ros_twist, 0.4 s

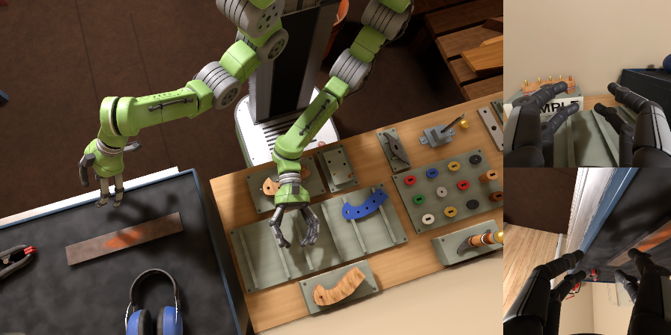R 295 -676 168, 21 -58 -79, 94 34 0, 65, tips 18 -12 146, 18 69 147, -18 52 147, -18 -9 146. L 576 -236 90, 97 -25 2, -25 -97 1, 60, tips 18 38 147, 18 -38 147, -18 -20 146, -18 19 146. Base. Camera 637 -368 1082, -28 8 -96, 30 95 -1

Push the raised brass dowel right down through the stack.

right_twist: {linear: {x: 0.000, y: 0.000, z: 0.000}, angular: {x: 0.00, y: 0.00, z: 0.00}}
right_gripper: {position: 0.065}
right_thumb: {thumb_x: 0.000, thumb_y: 0.000, thumb_z: 0.000}
right_index: {index_x: 0.000, index_y: 0.000, index_z: 0.000}
right_middle: {middle_x: 0.000, middle_y: 0.000, middle_z: 0.000}
right_ring: {ring_x: 0.000, ring_y: 0.000, ring_z: 0.000}
left_twist: {linear: {x: 0.000, y: -0.002, z: -0.004}, angular: {x: 0.00, y: -0.01, z: -0.01}}
left_gripper: {position: 0.059}
left_thumb: {thumb_x: 0.000, thumb_y: 0.000, thumb_z: 0.000}
left_index: {index_x: 0.000, index_y: 0.000, index_z: 0.000}
left_middle: {middle_x: 0.000, middle_y: 0.000, middle_z: 0.000}
left_ring: {ring_x: 0.000, ring_y: 0.000, ring_z: 0.000}
cmd_vel: {linear: {x: 0.000, y: 0.000}, angular: {z: 0.000}}
